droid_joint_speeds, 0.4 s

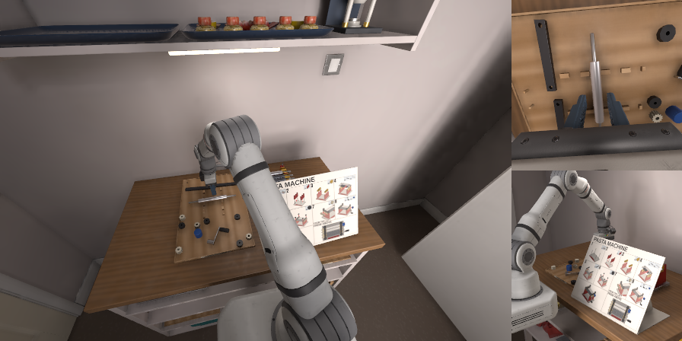R joints -21 47 84 0 50 110, 634 224 944, -2 -1 -100, -100 -3 2, 32. Torso joints 569. Base. Camera 6 135 1608, 73 -14 -67, -18 -98 0

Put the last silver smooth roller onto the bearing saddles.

[-0.05, 0.06, 0.00, -0.01, -0.09, 0.05, 0.71, 0.000, 0.000, 0.000, 0.000]
